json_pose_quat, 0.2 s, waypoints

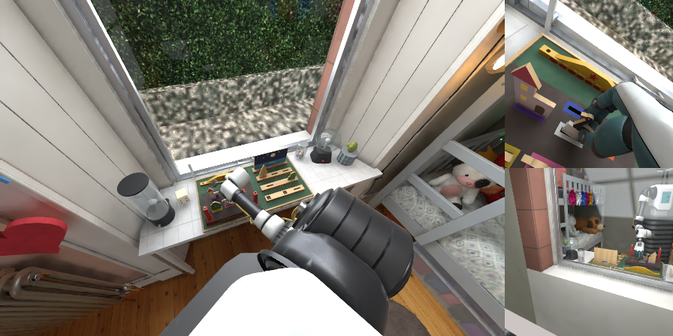R 470 -351 797, -2 14 -99, 88 -46 -9, 1, tips 15 39 124, 23 55 125, 6 55 125, -10 43 56, -22 42 51. Base. Head -47 49. Camera 52 -74 1548, 44 -47 -76, -73 -68 0
{"arm": {"position": [0.470, -0.351, 0.797], "rotation": [0.068, -0.855, -0.513, -0.028], "gripper": 0.001, "thumb": [0.015, 0.039, 0.124], "index": [0.023, 0.055, 0.125], "middle": [0.006, 0.055, 0.125], "ring": [-0.010, 0.043, 0.056], "little": [-0.022, 0.042, 0.051]}, "base": [0.000, 0.000, 0.000], "head": [-0.822, 0.852]}

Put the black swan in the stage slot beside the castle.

{"arm": {"position": [0.467, -0.341, 0.784], "rotation": [-0.016, -0.856, -0.517, -0.002], "gripper": 0.000, "thumb": [0.017, 0.056, 0.118], "index": [0.022, 0.046, 0.121], "middle": [0.005, 0.046, 0.121], "little": [-0.021, 0.042, 0.051]}, "base": [0.000, 0.001, 0.000], "head": [-0.820, 0.852]}
